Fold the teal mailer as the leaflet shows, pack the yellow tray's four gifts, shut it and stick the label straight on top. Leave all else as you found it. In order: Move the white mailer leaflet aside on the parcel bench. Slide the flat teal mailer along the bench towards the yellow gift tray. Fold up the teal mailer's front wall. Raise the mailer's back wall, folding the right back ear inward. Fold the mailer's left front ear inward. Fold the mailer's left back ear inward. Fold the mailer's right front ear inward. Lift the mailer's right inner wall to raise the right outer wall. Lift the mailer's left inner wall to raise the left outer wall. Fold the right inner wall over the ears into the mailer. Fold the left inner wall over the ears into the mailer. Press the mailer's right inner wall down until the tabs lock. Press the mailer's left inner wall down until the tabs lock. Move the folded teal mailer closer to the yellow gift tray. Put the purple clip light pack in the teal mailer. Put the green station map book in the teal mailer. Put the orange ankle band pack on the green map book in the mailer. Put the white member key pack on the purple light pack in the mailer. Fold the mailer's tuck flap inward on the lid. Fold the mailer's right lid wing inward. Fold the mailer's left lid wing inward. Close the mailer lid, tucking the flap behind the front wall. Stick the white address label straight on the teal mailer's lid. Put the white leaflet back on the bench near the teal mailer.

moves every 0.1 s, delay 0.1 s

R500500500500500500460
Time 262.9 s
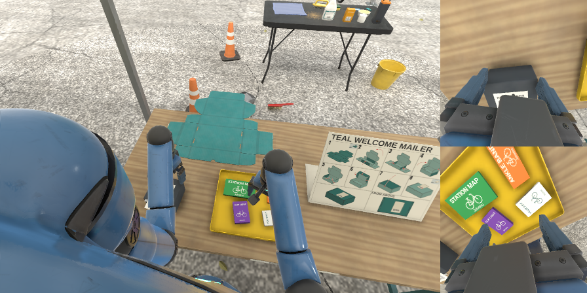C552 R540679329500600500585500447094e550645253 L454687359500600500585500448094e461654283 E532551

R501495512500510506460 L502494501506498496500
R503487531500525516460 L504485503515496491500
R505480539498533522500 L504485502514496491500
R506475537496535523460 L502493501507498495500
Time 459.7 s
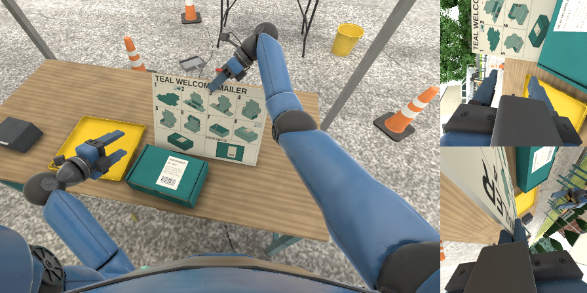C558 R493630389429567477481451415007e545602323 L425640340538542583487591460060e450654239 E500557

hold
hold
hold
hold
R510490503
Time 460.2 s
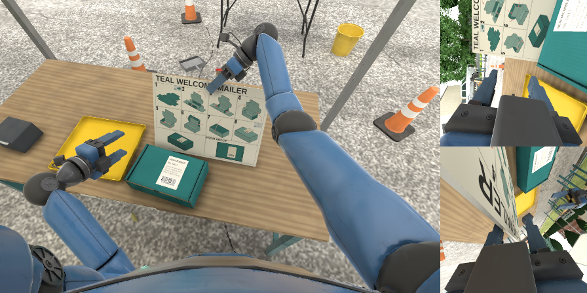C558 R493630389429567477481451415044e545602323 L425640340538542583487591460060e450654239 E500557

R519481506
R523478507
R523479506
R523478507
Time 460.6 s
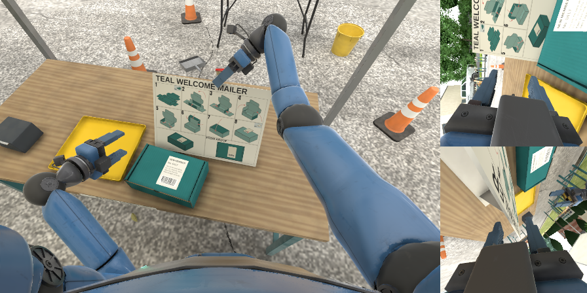C558 R500624391429567477481451415044e549599326 L425640340538542583487591460060e450654239 E500557

R521480506
R512488504
R504496501
hold
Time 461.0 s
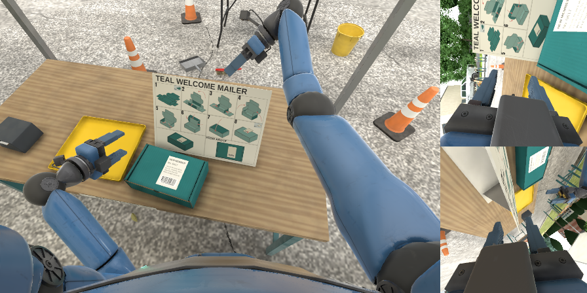C558 R508616393429567477481451415044e553592328 L425640340538542583487591460060e450654239 E500557

hold
hold
hold
hold
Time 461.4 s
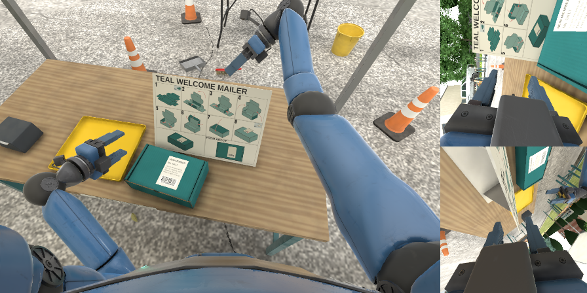C558 R508616393429567477481451415044e553592328 L425640340538542583487591460060e450654239 E500557

hold
R500500500
hold
hold
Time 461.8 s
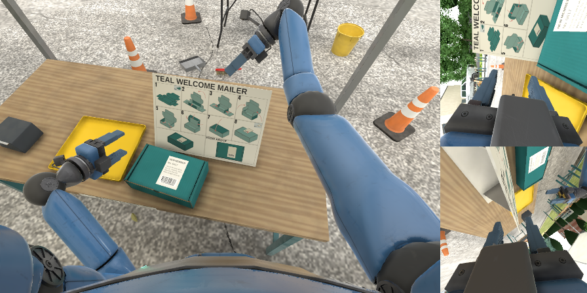C558 R508616393429567477481451415044e553592328 L425640340538542583487591460060e450654239 E500557

done
